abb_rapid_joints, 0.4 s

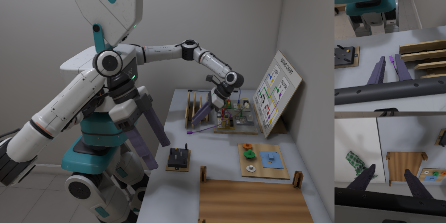R joints 106 93 -63 131 -80 105 -134, 343 -395 277, 43 -6 -90, 13 99 0, 89. L joints 93 23 -106 73 128 -101 52, 388 130 74, -64 -5 -77, -8 100 0, 30. Torso joints 309. Base. Camera 489 -945 699, -18 86 -47, 98 18 -5
T_ROB_R: MoveAbsJ [106.0,92.6,-62.7,130.8,-80.3,105.3,-134.4], vmax, fine, tool0;
T_ROB_R: g_MoveTo 89.0;
T_ROB_L: MoveAbsJ [92.5,23.4,-106.0,72.5,128.0,-101.4,51.6], vmax, fine, tool0;
T_ROB_L: g_MoveTo 29.9;
Set_torso [308.8];
Set_base [0.0,0.0,0.0];

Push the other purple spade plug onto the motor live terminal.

T_ROB_R: MoveAbsJ [106.0,92.6,-62.7,130.8,-80.3,105.3,-134.5], vmax, fine, tool0;
T_ROB_L: MoveAbsJ [88.4,19.8,-106.3,63.5,130.5,-106.9,47.7], vmax, fine, tool0;
Set_base [0.2,0.0,0.0];
